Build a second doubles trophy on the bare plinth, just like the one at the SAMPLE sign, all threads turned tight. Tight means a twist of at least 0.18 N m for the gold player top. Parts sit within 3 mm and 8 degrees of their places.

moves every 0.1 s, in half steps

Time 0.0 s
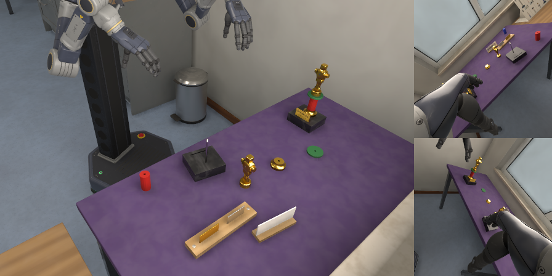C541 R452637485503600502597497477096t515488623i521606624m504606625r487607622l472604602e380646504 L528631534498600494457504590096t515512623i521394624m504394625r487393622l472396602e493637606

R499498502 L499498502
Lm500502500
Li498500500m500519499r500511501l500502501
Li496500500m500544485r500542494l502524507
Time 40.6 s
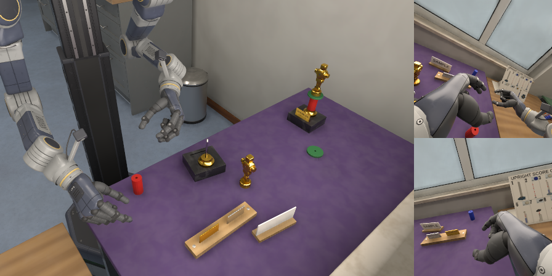C541 R461670370575565510529481406032t515514625i515579626m506543575r490540566l479539560e368653451 L471641413443538427421498561052t515487624i524420625m507420625r490460566l479461560e438641530

R561522550466508506500 L522430431506490496500
R551522549466508508500 L529446418506490498500
R541518548466508506500 L541454415506490498500
R533512550476504503500 L556454431506490496500
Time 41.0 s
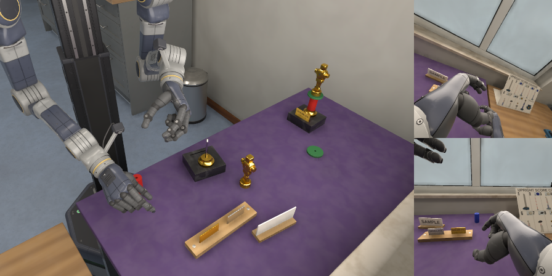C541 R472674378572568491526462411032t515514625i515579626m506543575r490540566l479539560e371652460 L477630398449543425417498556052t515487624i524420625m507420625r490460566l479461560e457652508

R521508557502496498500 L574452460506490496500
R501508556520492495500 L577468485504490496500
R479502543524492495500 L558506499504492496500
R462494530522494495500e473494524 L540536504504494496500
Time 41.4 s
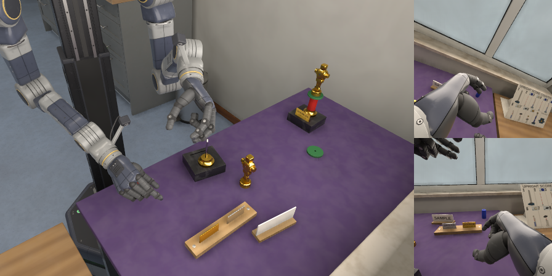C541 R474676391574567497528466410032t515514625i515579626m506543575r490540566l479539560e369651466 L494624390456548424413498549052t515487624i524420625m507420625r490460566l479461560e471652496

R452490529522492495500e476490531 L530552506504492496500
R436490530526492492500 L524576505506490496500
R424488529530490492500 L514596503508488496500
R425490526530490492500 L504602504508488496500
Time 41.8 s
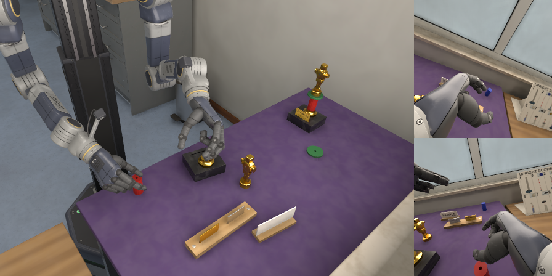C541 R460674398577562514531482407032t515514625i515579626m506543575r490540566l479539560e363648475 L500640390463552423410499543052t515487624i524420625m507420625r490460566l479461560e463653502

R435496522528490492500 L500598502506490496500
R445508519522492495500 L498584502504494496500
R455516517516494497500 L498568502504494498500
R471520512512496497500 L500550502
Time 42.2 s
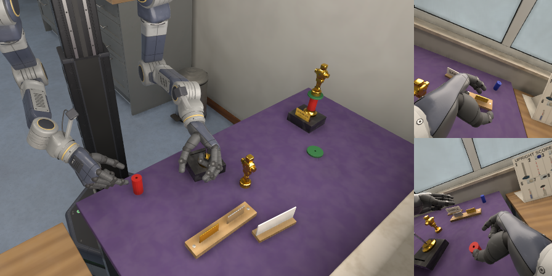C541 R448675402578555528536496407032t515514625i515579626m506543575r490540566l479539560e362645481 L500659391468556424407500538052t515487624i524420625m507420625r490460566l479461560e457652508

R486520505510496497500 L498532502502498500500
R496514502 L498514502
hold
hold
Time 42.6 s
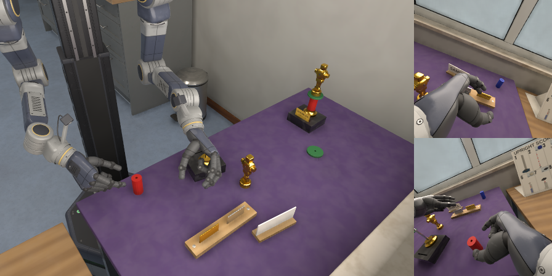C541 R446678403579553532538500407032t515514625i515579626m506543575r490540566l479539560e362645480 L500664390469557424407499537052t515487624i524420625m507420625r490460566l479461560e456652508

R498498502
hold
L500500502
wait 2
R508508506 Lt500505500i500495500m500495500
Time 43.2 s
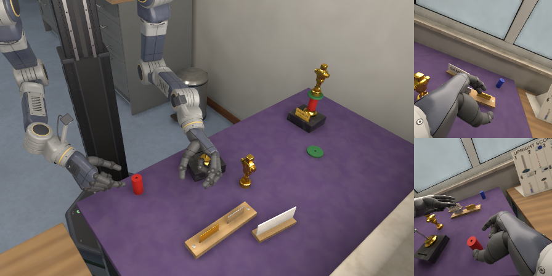C541 R446678403579553532538500407032t515514625i515579626m506543575r490540566l479539560e362645480 L500664390469557424407499537052t515487624i524420625m507420625r490460566l479461560e457652508

R519518509 Lt500510500i500490500m500490500
R527524510
R529526510500502500500
R527524512
